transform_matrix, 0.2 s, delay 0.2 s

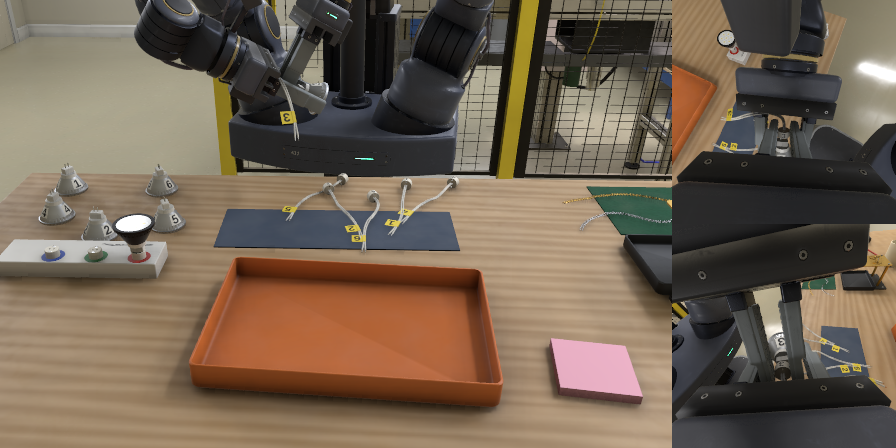R 435 15 153, -37 78 -50, 91 41 -4, 48. L 449 -17 183, 24 -43 -87, -90 -44 -3, 16. Camera 1336 219 450, -86 -16 -48, -18 98 0
right matrix: -0.175 0.912 -0.372 0.435 0.470 0.409 0.782 0.015 0.865 -0.038 -0.500 0.153; gripper: 0.048
left matrix: 0.368 -0.897 0.244 0.449 -0.788 -0.440 -0.430 -0.017 0.493 -0.034 -0.869 0.183; gripper: 0.016

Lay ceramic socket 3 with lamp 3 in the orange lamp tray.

right matrix: -0.175 0.912 -0.371 0.435 0.470 0.408 0.783 0.014 0.865 -0.037 -0.500 0.153; gripper: 0.039
left matrix: 0.331 -0.911 0.245 0.447 -0.807 -0.408 -0.428 -0.013 0.490 -0.056 -0.870 0.180; gripper: 0.000
